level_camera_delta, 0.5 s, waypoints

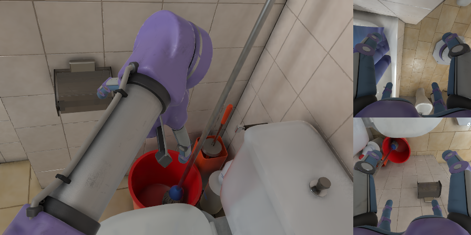R 4 484 375, -10 95 28, -83 -23 51, 195, tips 0 -110 179, 109 0 179, 0 109 179, -109 0 179. L -562 453 572, 0 100 0, 93 0 -37, 195, tips 0 110 179, 110 0 179, 0 -110 179, -110 0 179. Camera 1272, 12 76 64, 99 -16 0

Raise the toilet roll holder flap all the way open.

R463555568565501516500i500500500m500500500r500500500 L500500500
